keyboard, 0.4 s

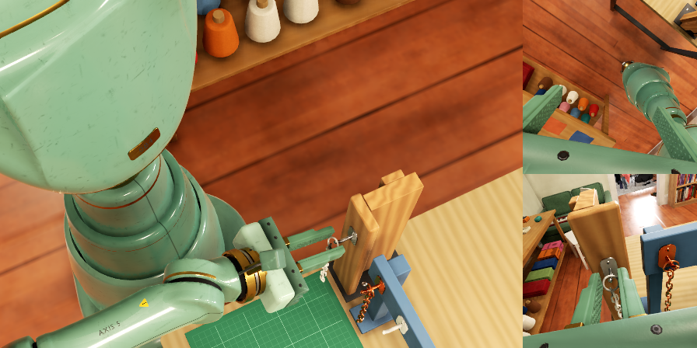R 86 1055 352, 84 34 41, 44 1 -90, 20. L 219 885 720, 0 100 0, -69 0 -72, 110. Base. Camera 1306, -1 92 40, 100 1 0

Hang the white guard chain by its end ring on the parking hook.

R> d11 f10 w6 x8
